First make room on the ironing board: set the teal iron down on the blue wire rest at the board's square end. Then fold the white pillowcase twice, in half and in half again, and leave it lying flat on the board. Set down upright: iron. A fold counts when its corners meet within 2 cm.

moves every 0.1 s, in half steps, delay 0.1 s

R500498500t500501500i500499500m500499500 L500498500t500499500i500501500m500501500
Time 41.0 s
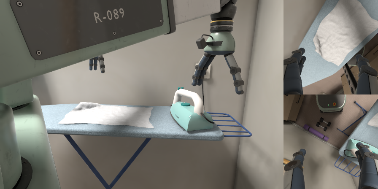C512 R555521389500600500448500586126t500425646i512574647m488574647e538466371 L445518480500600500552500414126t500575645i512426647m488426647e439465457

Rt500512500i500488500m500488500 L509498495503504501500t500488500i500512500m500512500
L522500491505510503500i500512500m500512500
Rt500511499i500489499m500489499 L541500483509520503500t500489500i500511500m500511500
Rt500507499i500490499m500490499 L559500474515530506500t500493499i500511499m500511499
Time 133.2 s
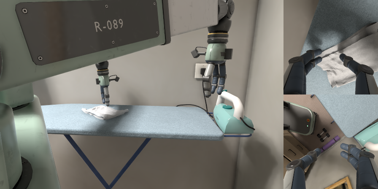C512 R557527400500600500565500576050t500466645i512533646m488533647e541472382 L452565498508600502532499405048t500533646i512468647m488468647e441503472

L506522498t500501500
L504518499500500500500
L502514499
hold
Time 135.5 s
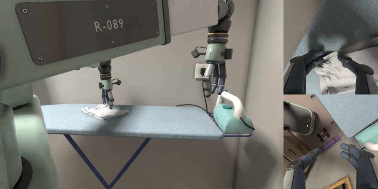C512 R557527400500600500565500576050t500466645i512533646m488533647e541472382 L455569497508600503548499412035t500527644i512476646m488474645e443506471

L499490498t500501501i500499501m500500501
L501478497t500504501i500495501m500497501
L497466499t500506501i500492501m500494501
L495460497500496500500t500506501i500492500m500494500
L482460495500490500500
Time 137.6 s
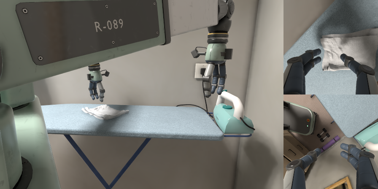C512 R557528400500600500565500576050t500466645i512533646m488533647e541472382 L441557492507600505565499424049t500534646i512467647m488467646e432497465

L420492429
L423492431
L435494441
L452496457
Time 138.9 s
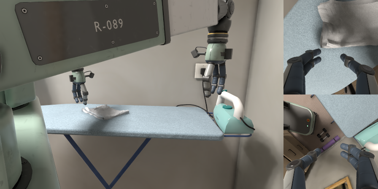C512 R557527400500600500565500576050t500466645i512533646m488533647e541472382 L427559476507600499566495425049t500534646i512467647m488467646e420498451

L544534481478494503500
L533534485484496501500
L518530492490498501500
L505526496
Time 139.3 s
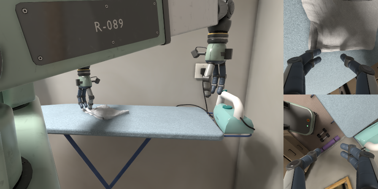C512 R557527400500600500565500576050t500466645i512533646m488533647e541472382 L433564473506599489568488428049t500534646i512467647m488467646e425502455

L496518501
L491510505
L487504506
L487502506
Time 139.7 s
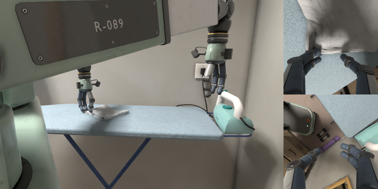C512 R557527400500600500565500576050t500466645i512533646m488533647e541472382 L432567473506599488568487428049t500534646i512467647m488467646e425504456

L487500506
hold
L494498502
hold
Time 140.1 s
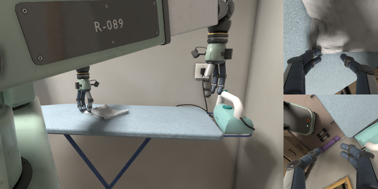C512 R557527400500600500565500576050t500466645i512533646m488533647e541472382 L430567474506599488568487428049t500534646i512467647m488467646e423505457

hold
hold
L500482500
L500466500
L503452503
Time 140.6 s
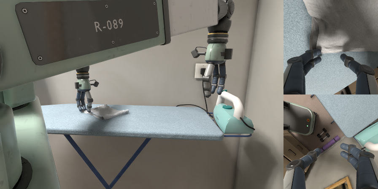C512 R557527400500600500565500576050t500466645i512533646m488533647e541472382 L430566475506599488568487428049t500534646i512467647m488467646e423503457

L508444510502498499500
L519442525505496503500
L529438545508494504500
L542436564511492507500
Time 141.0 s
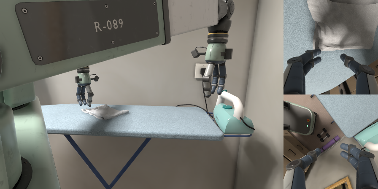C512 R557527400500600500565500576050t500466645i512533646m488533647e541472382 L431559476506599489569488429049t500534646i512467647m488467646e424498458

L550434576511490507500
L551436578513490508500
L547442573513490506500
L538452557510492505500
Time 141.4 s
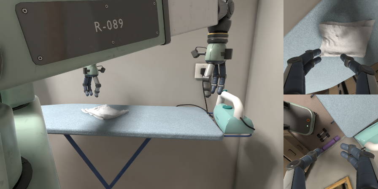C512 R557527400500600500565500576050t500466645i512533646m488533647e541472382 L439548489502600496573496432049t500534646i512467647m488467646e433488468

L528466541508494504500
L516478524505496503500
hold
hold
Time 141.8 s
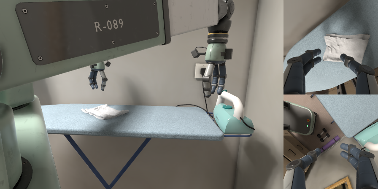C512 R557527400500600500565500576050t500466645i512533646m488533647e541472382 L443543495500600500575500434049t500534646i512467647m488467646e437485471

hold
hold
L491486492t500510500i500490500m500490500
L480474483
L465454471m500491500
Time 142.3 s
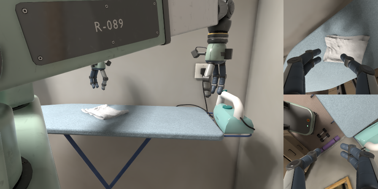C512 R557527400500600500565500576050t500466645i512533646m488533647e541472382 L443542496500600500576500434053t500536646i512466647m488466647e437484471

L455442464
L452436461
L453440465t500501500
L463450470
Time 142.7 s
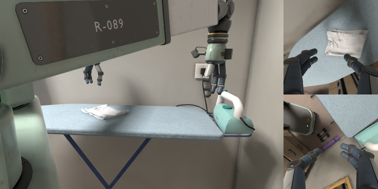C512 R557527400500600500565500576050t500466645i512533646m488533647e541472382 L437534491500600501576500434069t500543646i512458647m488457647e432478466

L472462478
L483478487
hold
L497494497
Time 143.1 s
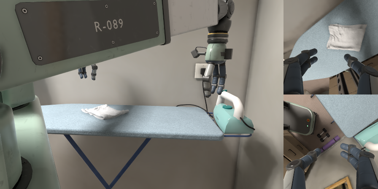C512 R557527400500600500565500576050t500466645i512533646m488533647e541472382 L431528487500600501576500434069t500544646i512458647m488457646e427472463

hold
hold
hold
hold
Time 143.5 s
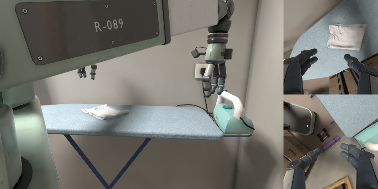C512 R557527400500600500565500576050t500466645i512533646m488533647e541472382 L431527487500600500576500434069t500544646i512458647m488457646e427472463

hold
hold
hold
hold
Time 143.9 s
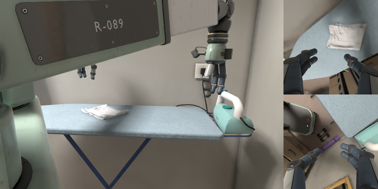C512 R557527400500600500565500576050t500466645i512533646m488533647e541472382 L431527487500600500576500434069t500544646i512458647m488457646e427472463

done
